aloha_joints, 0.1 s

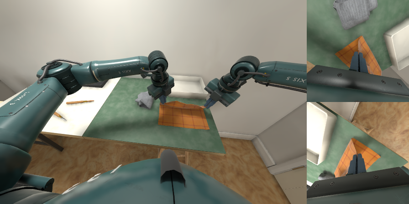R joints 106 51 -109 106 -84 69 -81, 481 -204 825, 15 14 -98, -70 -68 -21, 2. L joints 87 21 -85 95 -98 84 -60, 482 9 827, 16 -15 -98, 70 -68 22, 2. Torso joints 244. Base. Camera 111 10 1176, 71 9 -70, 13 -99 0
[1.524, 0.369, -1.477, 1.659, -1.717, 1.461, -1.054, 0.02, 1.848, 0.890, -1.897, 1.851, -1.471, 1.212, -1.414, 0.02, 0.244, 0.000, 0.000, 0.000]

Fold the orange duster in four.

[1.469, 0.479, -1.492, 1.913, -1.866, 1.348, -0.907, 0.00, 1.818, 1.056, -1.907, 2.073, -1.616, 1.069, -1.332, 0.00, 0.244, 0.000, 0.000, 0.000]
